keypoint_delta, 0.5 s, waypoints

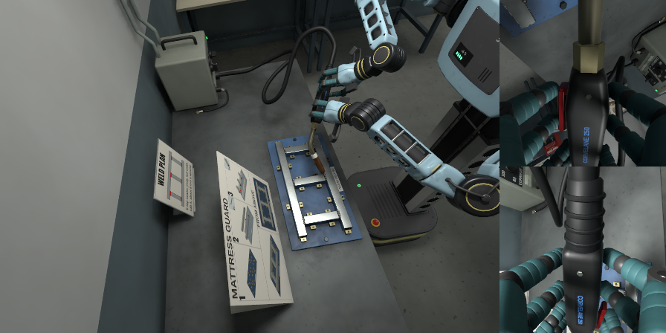R 207 600 694, -58 72 38, 80 59 12, 29, tips 19 -21 131, 19 24 131, -19 22 130, -19 -23 131. L 185 646 624, -36 62 70, -87 -49 -1, 43, tips 19 29 130, 19 -30 131, -19 -32 131, -19 29 131. Base. Camera 1668, -8 84 54, 100 9 0

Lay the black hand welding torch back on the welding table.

R484489520514510505490494495t499529486i501453470m500458478r500547464 L521460430449472498547528502t500529500i500472500m500472499r500529500 B500500500
